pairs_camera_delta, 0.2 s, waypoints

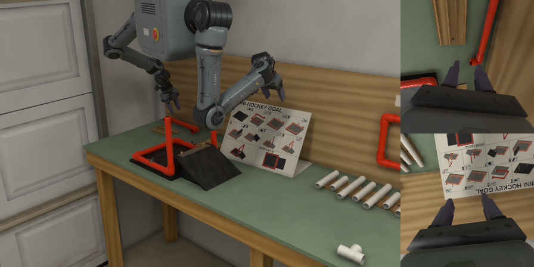R 324 -161 1833, 39 60 70, -78 -19 60, 64. L -142 -135 2390, 29 81 51, 74 -53 41, 36. Base. Camera 873, -4 -93 -36

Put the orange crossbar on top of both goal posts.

R: position x=-1 y=+1 z=+0 rotation rx=-0.1 ry=+0.0 rz=+0.8 | L: position x=-1 y=+0 z=+0 rotation rx=+0.0 ry=+0.0 rz=+0.0 | base forward=+39 left=+29 turn_left=+1.2
